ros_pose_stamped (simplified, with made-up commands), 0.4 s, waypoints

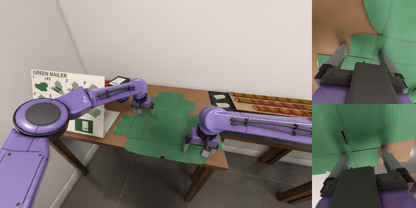R 388 -198 15, 0 4 -100, -23 -97 -4, 94. L 644 40 18, 19 -8 -98, -23 -97 4, 94. Base. Camera 138 -5 494, 77 -4 -63, -5 -100 0
right_pose: {position: {x: 0.3881, y: -0.1983, z: 0.0147}, orientation: {x: -0.993, y: 0.117, z: 0.000, w: 0.018}}
right_gripper: {position: 0.0940}
left_pose: {position: {x: 0.6444, y: 0.0398, z: 0.0177}, orientation: {x: 0.988, y: -0.111, z: 0.100, w: 0.032}}
left_gripper: {position: 0.0940}
base: {forward: 0.0000, left: 0.0000, turn_left: 0.000}

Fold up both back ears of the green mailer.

right_pose: {position: {x: 0.3872, y: -0.1990, z: 0.0105}, orientation: {x: -0.993, y: 0.117, z: -0.002, w: 0.021}}
left_pose: {position: {x: 0.6421, y: 0.0403, z: 0.0133}, orientation: {x: 0.988, y: -0.110, z: 0.101, w: 0.032}}
